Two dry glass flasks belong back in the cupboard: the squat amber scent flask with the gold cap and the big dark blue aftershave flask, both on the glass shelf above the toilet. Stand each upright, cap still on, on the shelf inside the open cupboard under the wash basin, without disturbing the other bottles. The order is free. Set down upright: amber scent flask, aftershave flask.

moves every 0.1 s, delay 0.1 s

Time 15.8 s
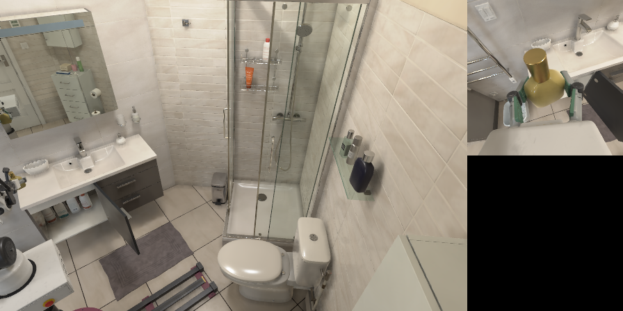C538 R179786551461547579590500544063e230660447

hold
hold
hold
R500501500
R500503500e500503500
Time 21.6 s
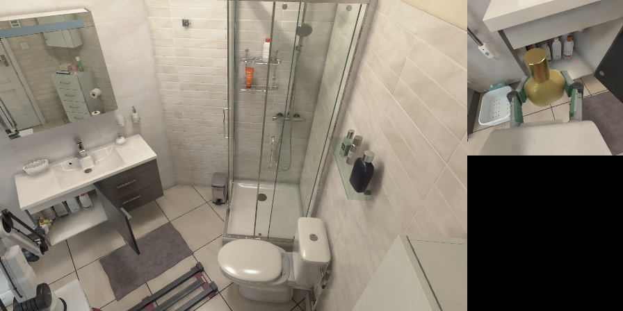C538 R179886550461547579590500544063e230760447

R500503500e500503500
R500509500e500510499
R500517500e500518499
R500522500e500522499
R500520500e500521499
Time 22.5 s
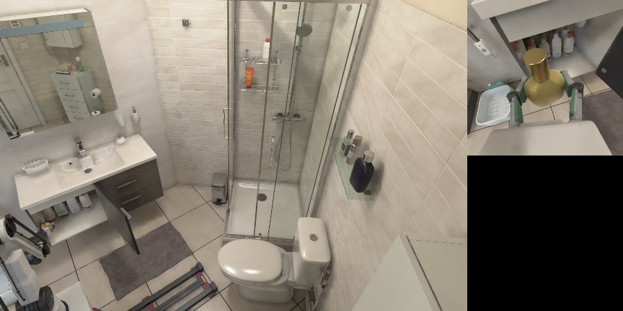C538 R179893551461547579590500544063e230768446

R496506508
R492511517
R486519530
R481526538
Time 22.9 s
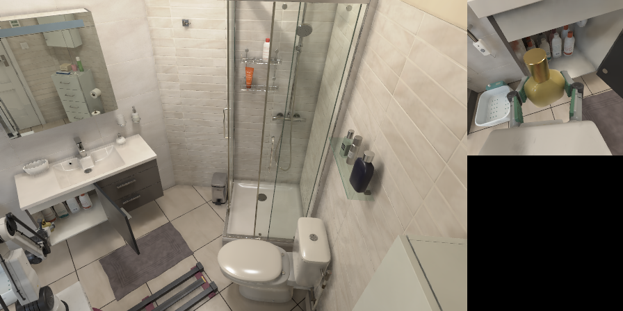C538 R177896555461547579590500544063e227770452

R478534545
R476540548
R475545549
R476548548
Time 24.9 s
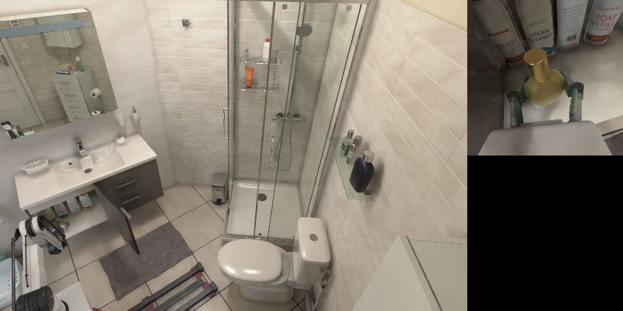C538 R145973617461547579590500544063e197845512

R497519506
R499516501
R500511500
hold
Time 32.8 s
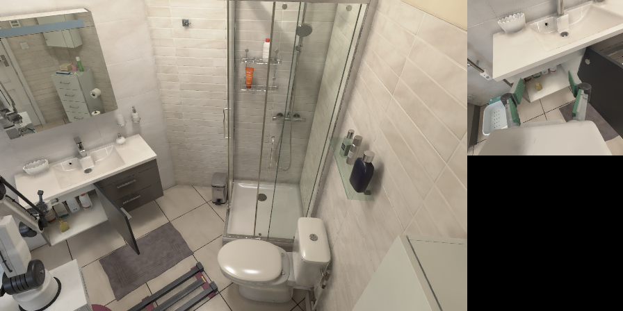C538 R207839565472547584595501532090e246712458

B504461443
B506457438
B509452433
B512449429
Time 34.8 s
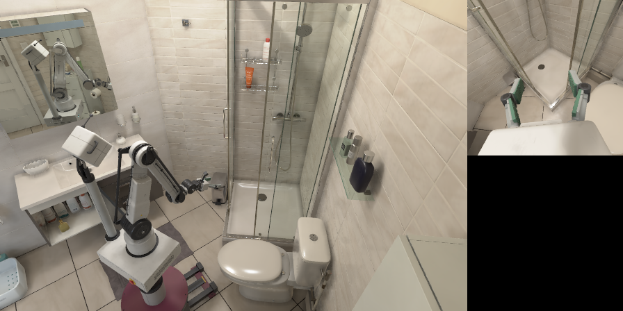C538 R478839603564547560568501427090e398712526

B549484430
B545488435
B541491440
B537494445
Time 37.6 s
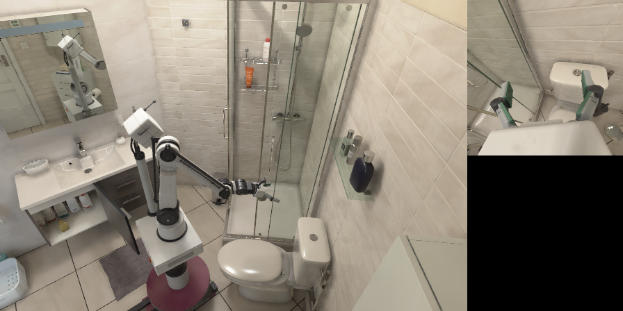C538 R567807553587542524527500404126e415707525

R528438461500504496500
R527438460500504496500
R526438459500503496500
R525438459501503496500
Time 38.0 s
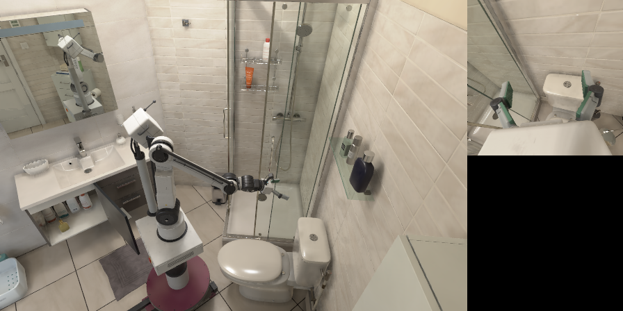C538 R576788541589540522524500403126e408707524

R524438458501503496500
R523438458501503496500
R522438457500503496500
R521438457500503496500
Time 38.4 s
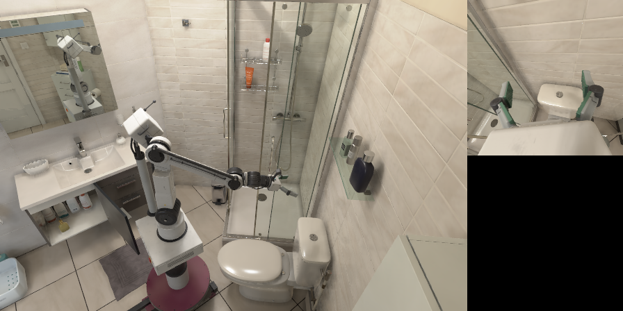C538 R584768528591537520521500402126e407707524

R521439457
R520439456501503497500
R520440455501503497500
R518439455501503496500
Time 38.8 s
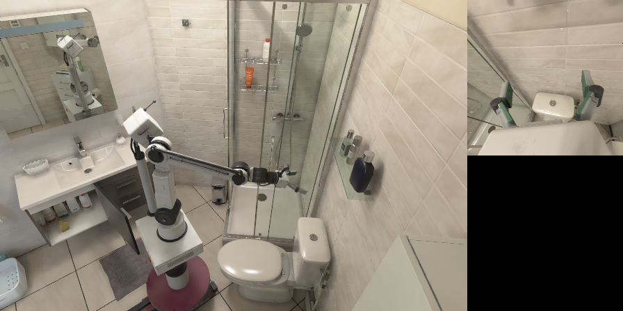C538 R590749514592534517518500402126e409707523

R517439454
R514439453500502496500
R510439453500503496500
R507439453
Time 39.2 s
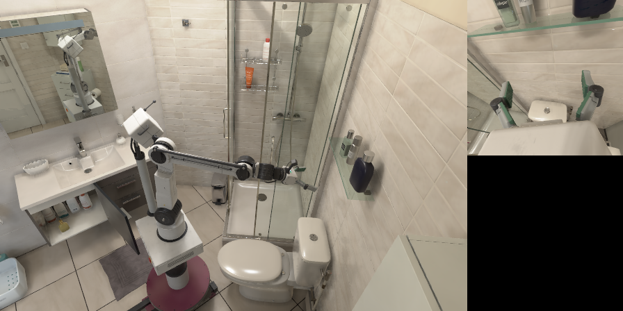C538 R595732502593532516517500401126e412707522

R504439453500503497500
R504439453500503497500
R505440454500503496500
R511444457
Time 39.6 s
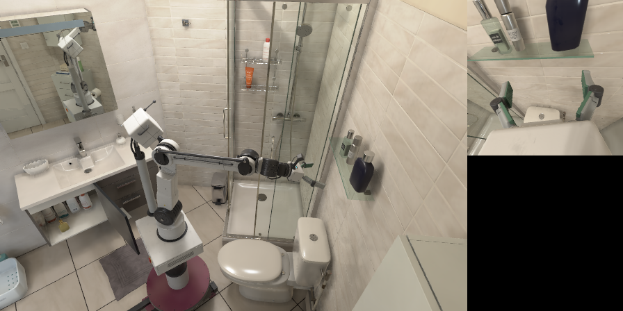C538 R597710485595529513513500401126e419708518

R518451461501502497500
R525466471
R526480481500501498500
R520491490500501498500
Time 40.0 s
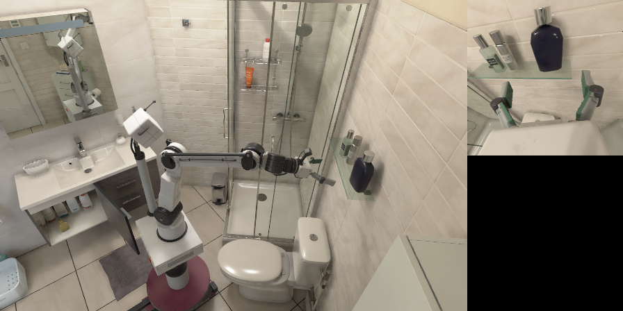C538 R603695474595527511512500401126e431710513

R512497496
hold
hold
hold
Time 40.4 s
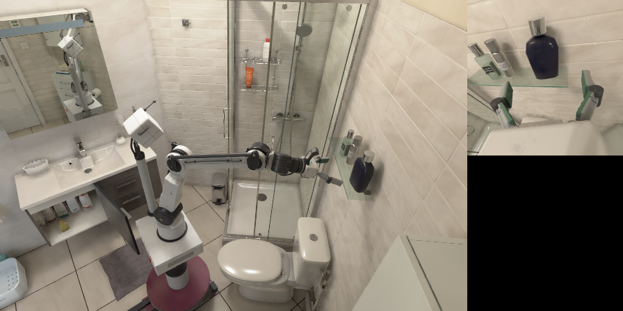C538 R607693472596526511511500401126e434711512

hold
R509502501
R519504501
R532508502500499500500
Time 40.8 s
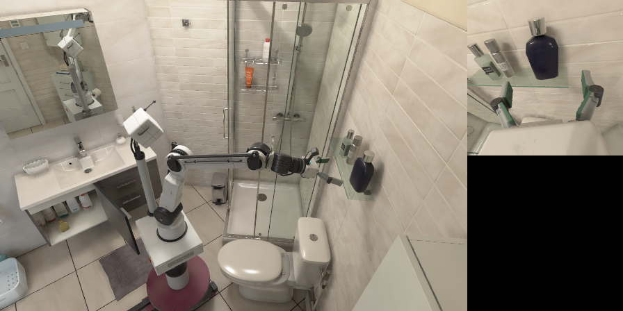C538 R608694472596526511511500401126e435712511

R542511504
R549513505500498500500
R554515506
R553512507
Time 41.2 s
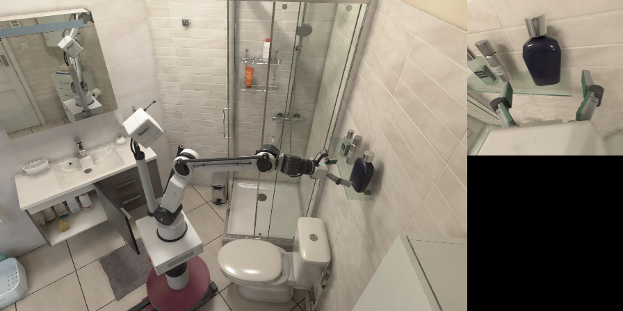C538 R621697473596526512512500401126e449718508

R548509506
R542506505
R537504504
R531504505
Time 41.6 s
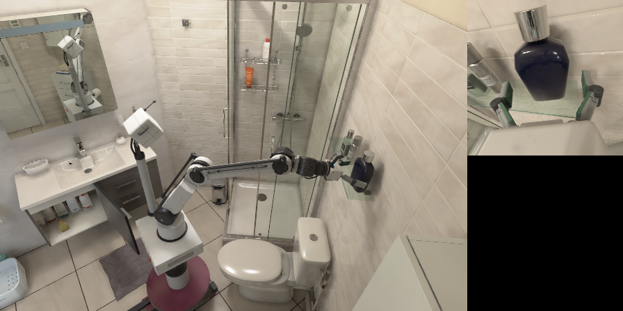C538 R636700476596527513513500401126e465727504

R524504504
R515503503
hold
hold
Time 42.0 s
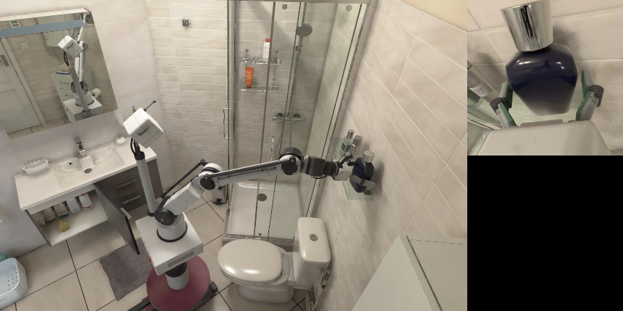C538 R643701477596526512513500401126e472733503

R501500500500500500460
R501500500500500500460
R500500500500500500460
R500500500500500500460
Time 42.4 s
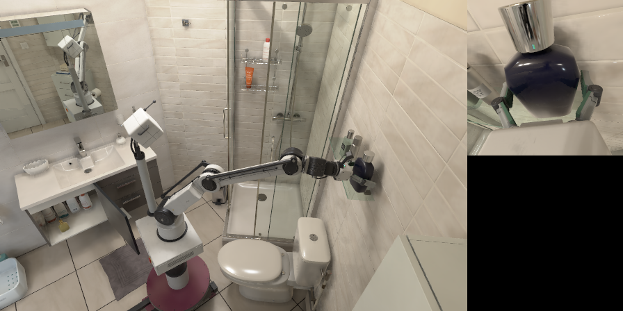C538 R644701477596526512513500401113e473734503

R500500500500500500460
R500500500500500500490
R500500500500500500490
R500500500500500500490
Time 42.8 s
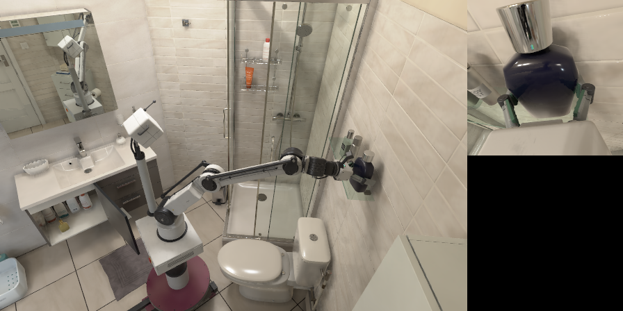C538 R644701477596526513513500401102e473734503

hold
R500497500
R500493500
R500489500
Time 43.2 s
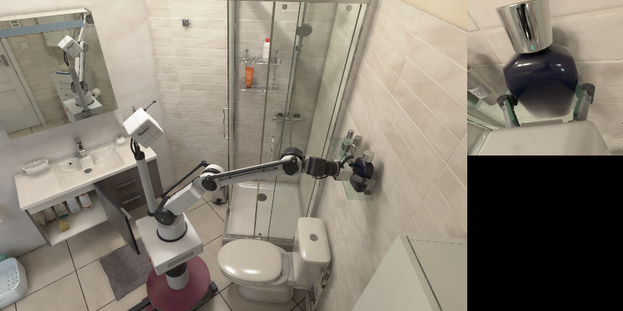C538 R644701477596526513513500401102e474734503

R499487500
R499490500
R499493500
hold
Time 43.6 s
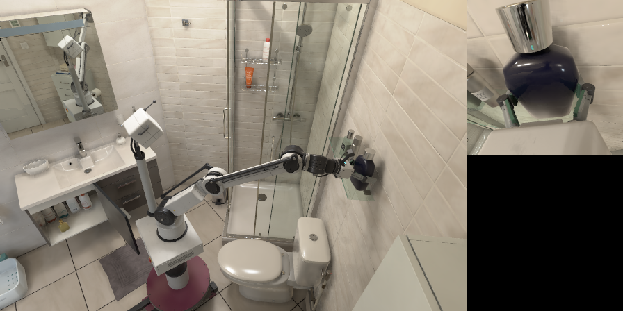C538 R644698477596526512513500401102e478738501

hold
hold
hold
R490494498
R479489497
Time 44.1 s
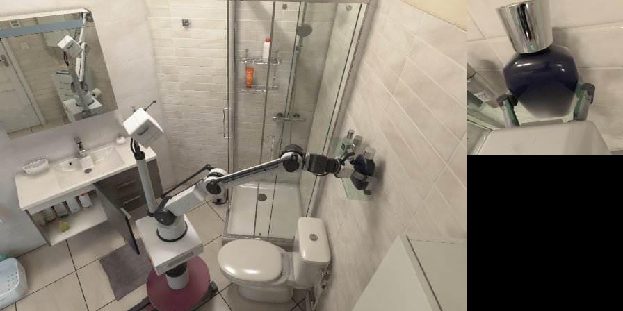C538 R644697477596526512513500401102e478738501

R461483495
R447481495
R438488498
R433496503
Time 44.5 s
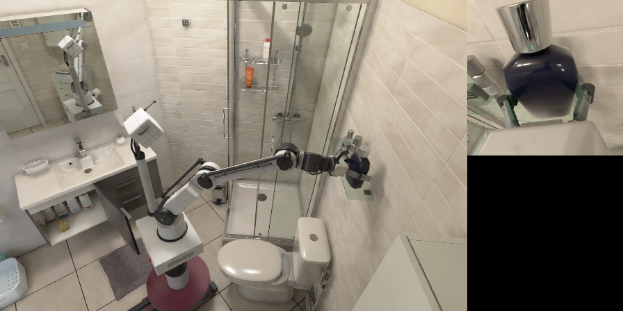C538 R633693475596526512513500401102e460723505

R435513510
R439529516
R450546521
R463558525500499501500
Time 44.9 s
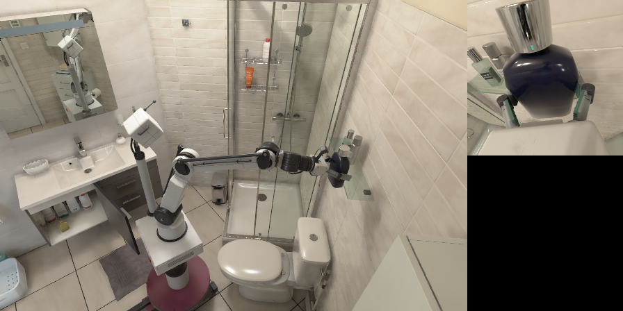C538 R612697478596525512513500401102e433711513

R478565529
R490569530
R499569532
R505569533
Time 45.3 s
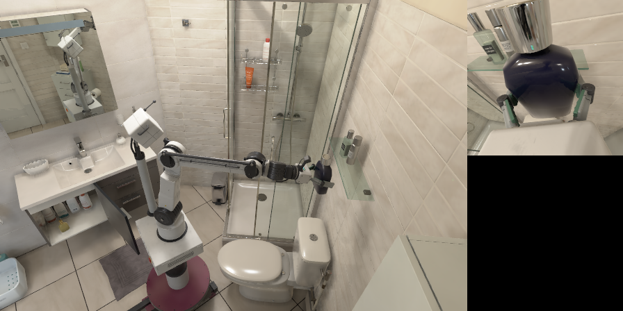C538 R605717486596525513513500401102e423708518

R507569533
R508568534
R506568536
R503567537500499501500
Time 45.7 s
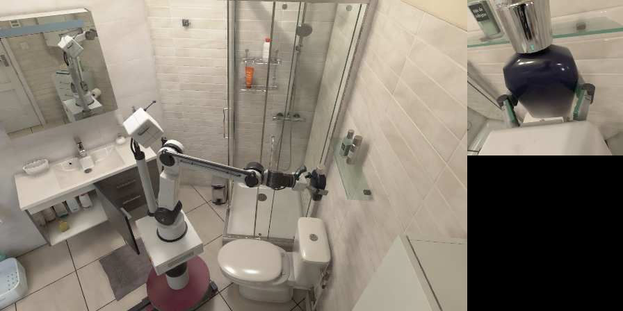C538 R607739497596525513513500401102e424708519

R499566538
R495566538
R491565539
R486564539
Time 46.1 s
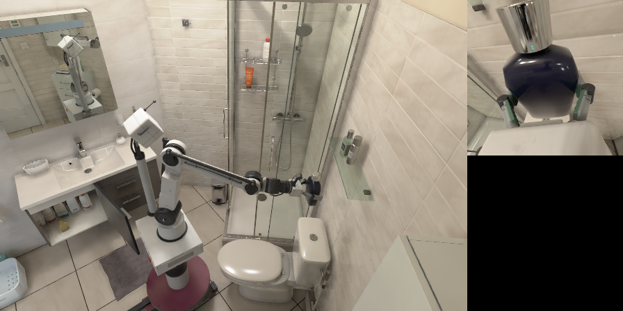C538 R607761509596525514514500401102e427709520

R482563539
R478562539
R474561539500499501500
R470559538
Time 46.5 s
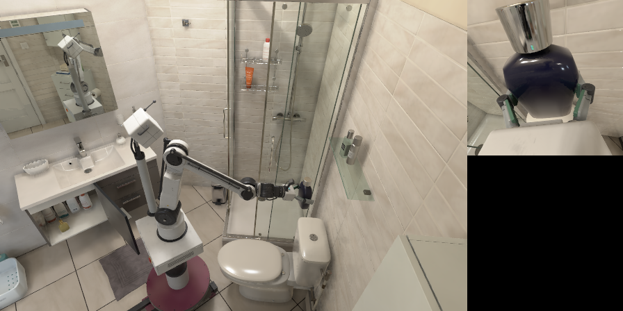C538 R601781521596525514514500401102e430710522

R465557537
R461555536
R456553535
R453550534500499502500
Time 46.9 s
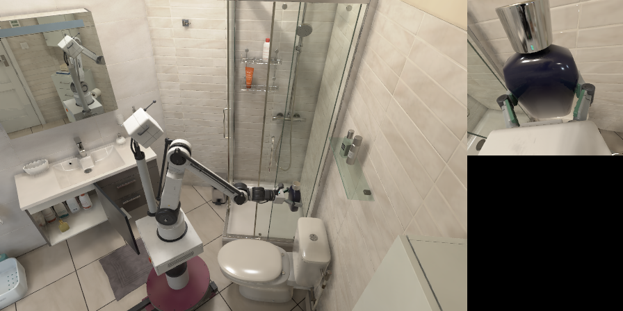C538 R590800533596525514514500401102e433711524

R449547532
R446544530
R444540527500499501500
R445535523
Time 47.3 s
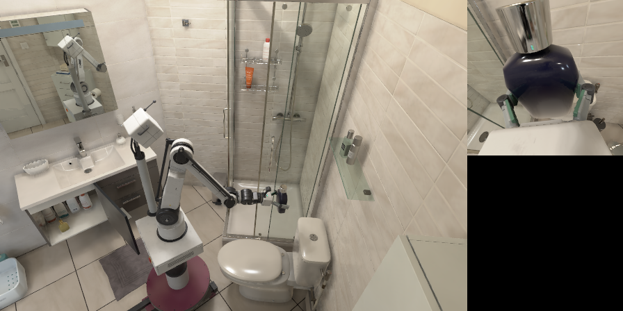C538 R573815543596525514515500401102e436711527

R453528518
R462520513
R476512508
hold
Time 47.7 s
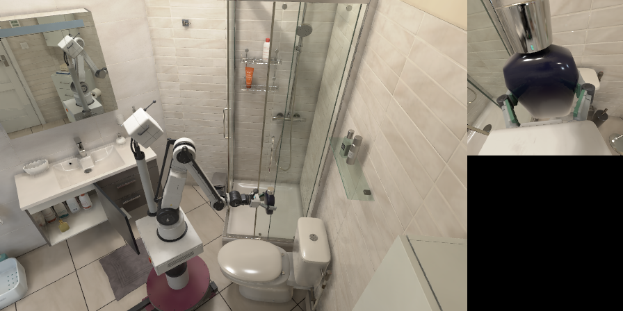C538 R560824548596525515515500401102e438712529

R495502502
hold
hold
hold
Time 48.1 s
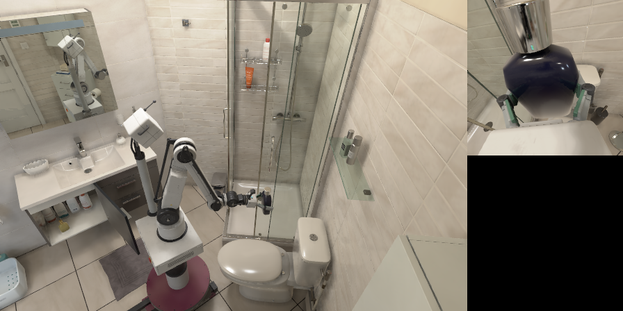C538 R556825549595526515516500401102e438712530

hold
B499500502
B497499507
B494499514
B491500520
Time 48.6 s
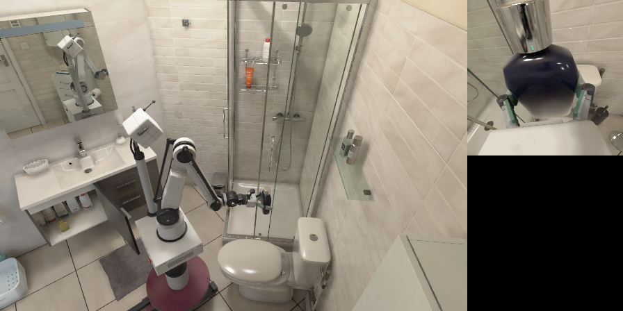C538 R555825551595526517517500402102e437712530

B487500526
B484499532
R499499500500499500500 B481499538
B478500543
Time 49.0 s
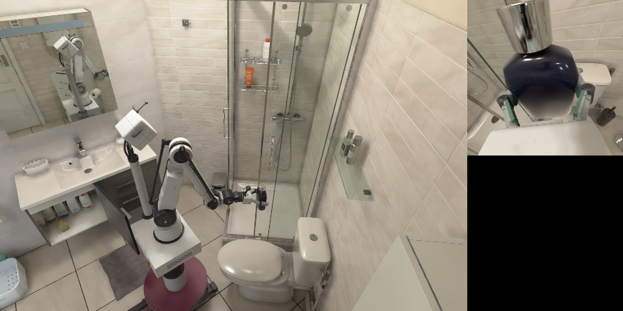C538 R546825561593526525526500403102e430712529

B475501549
B471502554
B467503559
B464505563
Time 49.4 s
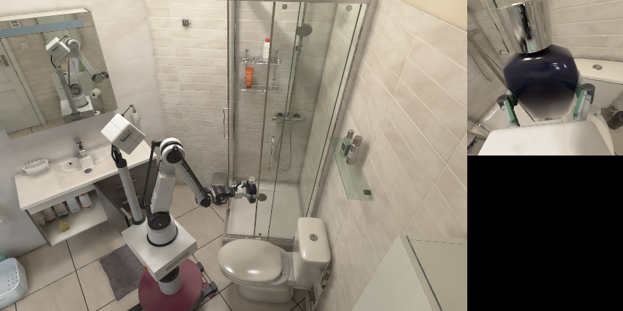C538 R528825578588526540541500409102e418712528

B461507568
B458510572
B454514575
B452517578
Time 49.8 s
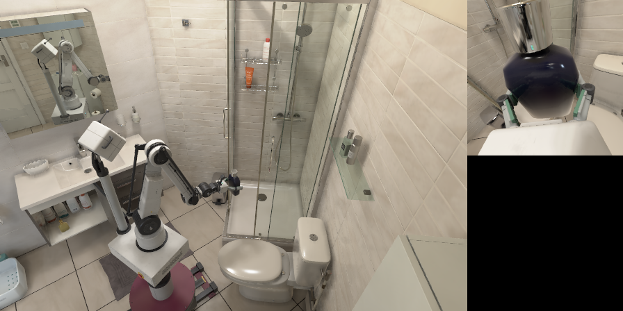C538 R496825596578526557559500419102e399712525

B450520581
B450524583
B450529585
B450533587
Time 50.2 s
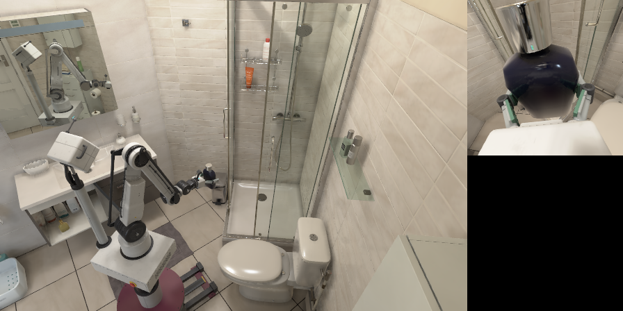C538 R450825610562526574577500436102e373712518

B450536588
B453539588
B456543588
B459545588
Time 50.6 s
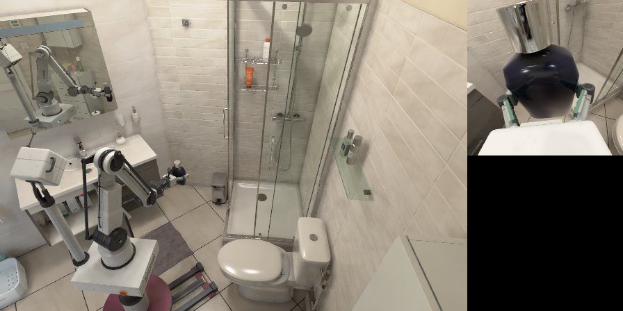C538 R393825616541526588591500458102e342712507

B462547588
B467548586
B471548585
B475547582
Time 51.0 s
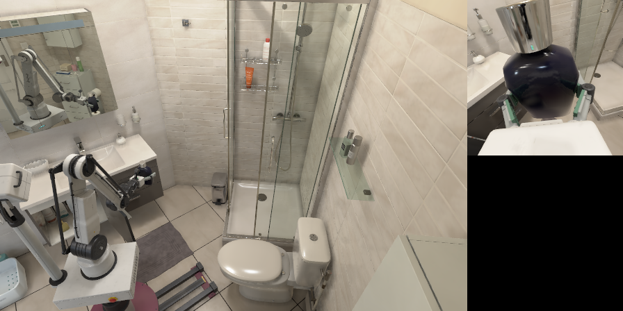C538 R334825613517526595598500482102e312712495

B479547580
B483545577
B487542574
R500499500 B491539570
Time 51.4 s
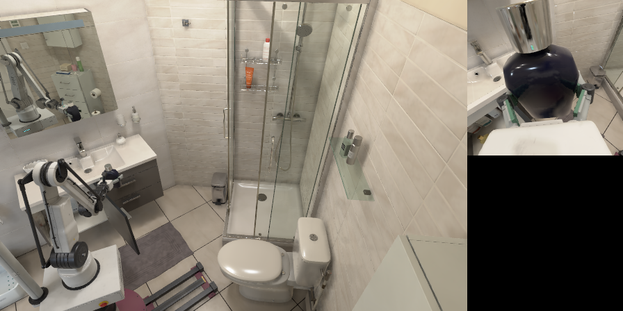C538 R280825602495526597600500505102e286712482

B493536566
B495533561
B497529557
B499526552
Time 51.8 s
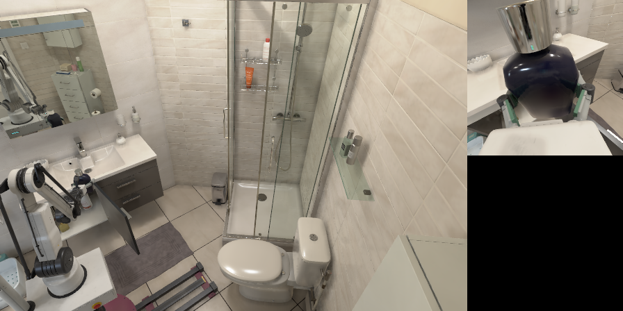C538 R239825589478526594597500523102e267712472

B500523547
B501519541
B501516535
B501513529
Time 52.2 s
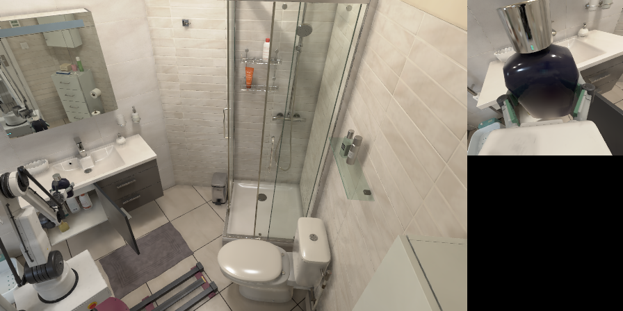C538 R214825578466526590594500535102e256712465

B501510523
B501507517
B501504511
B500502505
